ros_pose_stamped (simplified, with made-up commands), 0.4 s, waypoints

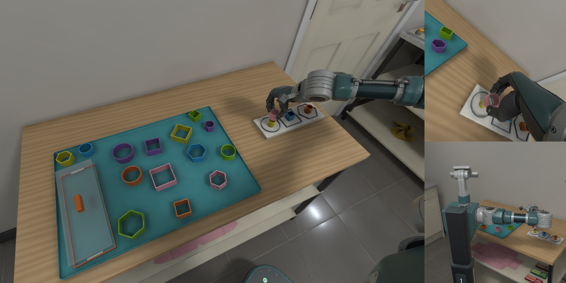R 465 -448 912, 1 0 -100, 90 -43 1, 29, tips 15 22 124, 24 66 125, 6 66 125, -10 43 56, -22 42 51. Base. Camera 289 151 1493, 36 -47 -80, -77 -64 3
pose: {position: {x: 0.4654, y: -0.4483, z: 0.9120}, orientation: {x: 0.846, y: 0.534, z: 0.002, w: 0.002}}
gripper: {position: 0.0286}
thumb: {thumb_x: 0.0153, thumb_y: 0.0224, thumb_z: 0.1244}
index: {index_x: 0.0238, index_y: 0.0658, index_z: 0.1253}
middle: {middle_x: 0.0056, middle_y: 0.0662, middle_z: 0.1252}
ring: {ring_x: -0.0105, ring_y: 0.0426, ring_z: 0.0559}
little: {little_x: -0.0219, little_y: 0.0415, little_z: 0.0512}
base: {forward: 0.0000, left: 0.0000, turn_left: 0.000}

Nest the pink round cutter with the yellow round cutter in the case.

pose: {position: {x: 0.4646, y: -0.4516, z: 0.8980}, orientation: {x: 0.846, y: 0.533, z: 0.002, w: 0.004}}
gripper: {position: 0.0138}
thumb: {thumb_x: 0.0161, thumb_y: 0.0339, thumb_z: 0.1222}
index: {index_x: 0.0233, index_y: 0.0617, index_z: 0.1243}
middle: {middle_x: 0.0056, middle_y: 0.0597, middle_z: 0.1228}
ring: {ring_x: -0.0107, ring_y: 0.0428, ring_z: 0.0558}
little: {little_x: -0.0212, little_y: 0.0407, little_z: 0.0519}
